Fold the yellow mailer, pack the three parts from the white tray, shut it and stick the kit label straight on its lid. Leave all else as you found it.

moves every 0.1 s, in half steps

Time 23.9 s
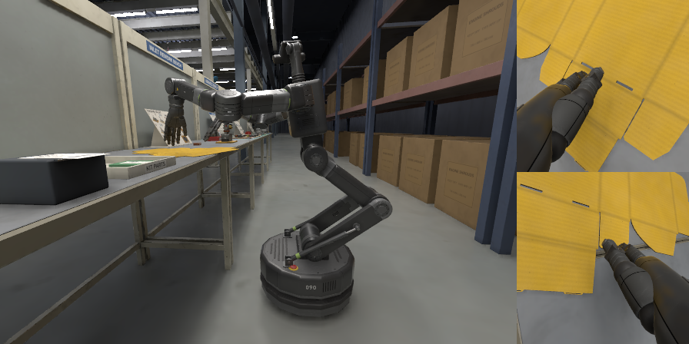C511 R435520639524596516423529443028t555604574i527644596m504651605r482645597l461621588e507492676 L412516511526591468556458428029t555396574i527356596m504347602r483355597l461380589e470484466

R532482481511508487500 L406496477499488502500
R528488484511506487500 L420500482499490502500
R522516486508504490500 L443524487
R513544487504502495500 L468550496497498503500
R507554492501502496500 L488556498l500498497
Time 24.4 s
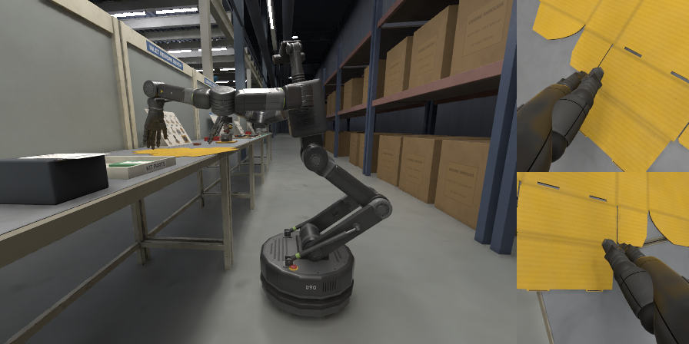C511 R442521635535591523424542450028t555604574i527644597m504651605r482645597l461621588e505492675 L392521506530590469562457434029t555396574i527356596m504347602r482355597l460379588e463480483

R501540496 L498540499499500502500
R501520498 L503518499
R503506499m500501498
Rm500502497
Rm501502496
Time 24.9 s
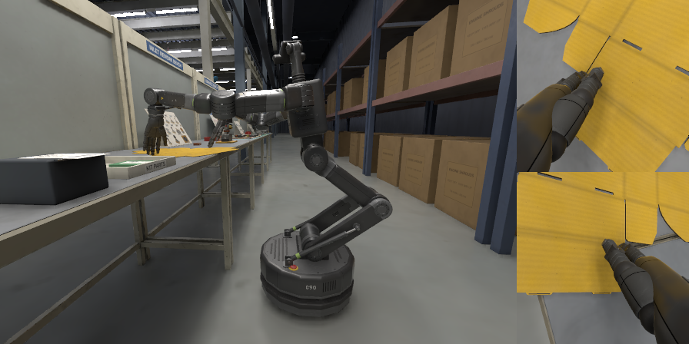C511 R442527635535591523424542450028t555604574i527644597m504651605r482645597l461621588e506495675 L391527506529591469562458434030t555396574i527356596m504347601r482355597l461380588e464482483

Rm501503495
R504502495 L504500501
R504504487m500503494 L512504502
R507506479 L520506504
R508504475m501502495 L524504504m501500501
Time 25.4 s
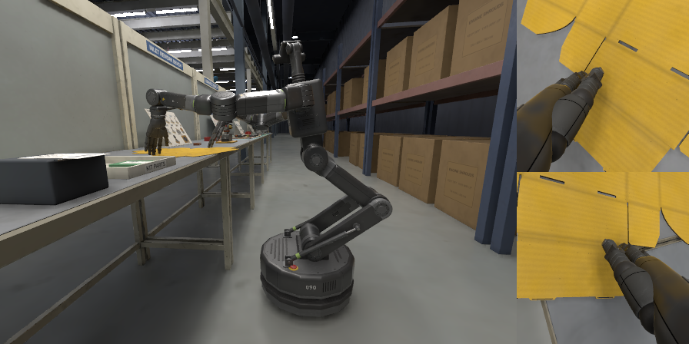C511 R442527633535591522424541451030t555604574i527644597m503654601r482645597l461621588e506495675 L393528507528591469562458434030t555396574i527356596m503346600r482355597l461380588e464484480

R509500480m502500498l500499500 L522502503m502500501
Rm503500499 Lm503501503
R505498497 Lm503503504
Rm503499501l499504495 Lm503502503
Lm504504504
